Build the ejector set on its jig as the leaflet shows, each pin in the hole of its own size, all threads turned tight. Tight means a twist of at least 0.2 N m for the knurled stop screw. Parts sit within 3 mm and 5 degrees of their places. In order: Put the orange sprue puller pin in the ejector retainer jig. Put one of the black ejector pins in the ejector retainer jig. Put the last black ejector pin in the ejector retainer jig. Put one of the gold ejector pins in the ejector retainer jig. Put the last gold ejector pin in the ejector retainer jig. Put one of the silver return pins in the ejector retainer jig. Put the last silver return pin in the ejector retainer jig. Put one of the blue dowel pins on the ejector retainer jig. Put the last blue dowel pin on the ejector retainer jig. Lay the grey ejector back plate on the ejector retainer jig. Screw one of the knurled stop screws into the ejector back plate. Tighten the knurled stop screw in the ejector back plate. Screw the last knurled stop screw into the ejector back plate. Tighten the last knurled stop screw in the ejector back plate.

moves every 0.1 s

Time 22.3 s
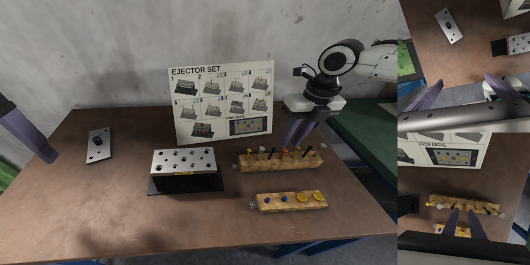C545 R573598334500600500600500507030e618522275 L410567296501600500600499501128e366526242

R501506501e499497500 L489504503
R500501501
hold
hold
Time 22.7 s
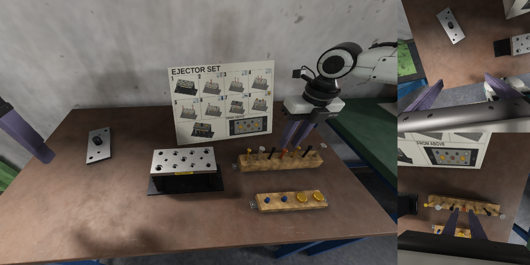C545 R574600334500600500600500507030e618521275 L407567297500600500600500501128e366527241

hold
R500509500
R501518501
R501518501
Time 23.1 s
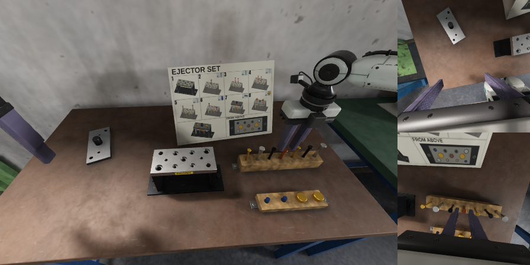C545 R574604335500600500600500507030e618522275 L407567297500600500600500501128e366527241

R500511500
R500505499
R500502500
hold
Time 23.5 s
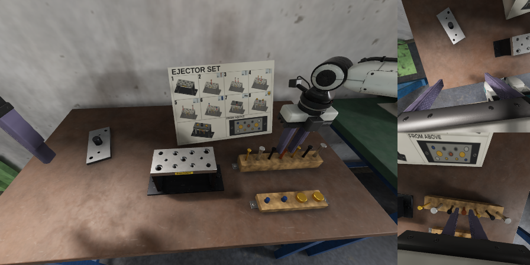C545 R574607334500600500600500507030e618524276 L407567297500600500600500501128e366527241

R500500500500500500470
hold
hold
hold
hold
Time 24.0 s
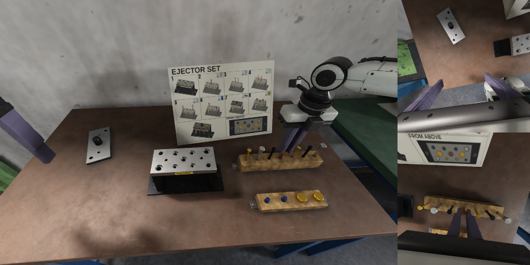C545 R574607334500600500600500507015e618524276 L407567297500600500600500501128e366527241

hold
R500497500
R500486500
R500471501
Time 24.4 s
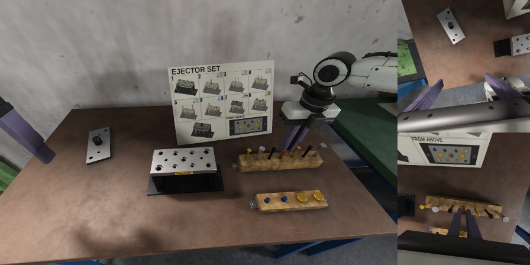C545 R574602334500600500600500507015e618523275 L407567297500600500600500501128e366527241

R500458500
R498450499e497481497
R489449498e492477500
R479454496
